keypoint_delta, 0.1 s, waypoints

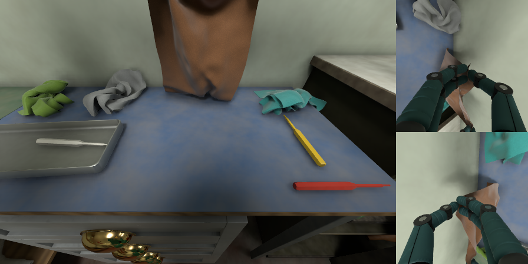R 104 -52 354, 0 74 68, 0 68 -74, 0, tips 0 -15 144, 12 -2 146, -12 1 145. L -102 -35 331, 1 77 64, 0 -64 77, 0, tips 0 19 144, 12 2 145, -12 4 144. Base. Head 0 43. Camera 1049, 0 68 73, 100 0 0

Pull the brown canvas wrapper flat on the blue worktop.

R500477523500483515500485517t500517492i500486492m500487493 L501470528499481518499484521t500483493i500511494m500512493 B499500500 E504496
